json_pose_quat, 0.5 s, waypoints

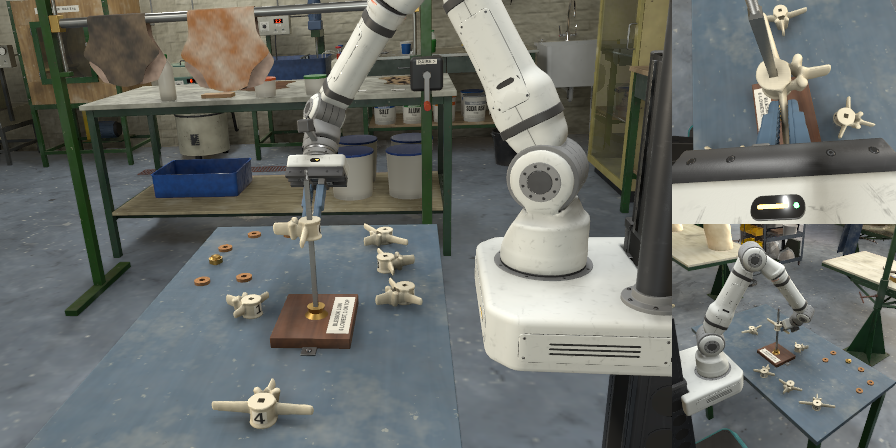R 472 -6 199, 4 68 -73, 100 -7 -1, 9. Base. Camera 245 1035 557, 16 -93 -33, -99 -15 -6
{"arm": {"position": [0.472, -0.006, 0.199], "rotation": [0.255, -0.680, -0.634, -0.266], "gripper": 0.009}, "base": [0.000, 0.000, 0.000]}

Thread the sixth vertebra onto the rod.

{"arm": {"position": [0.471, -0.006, 0.086], "rotation": [0.251, -0.684, -0.630, -0.267], "gripper": 0.000}}
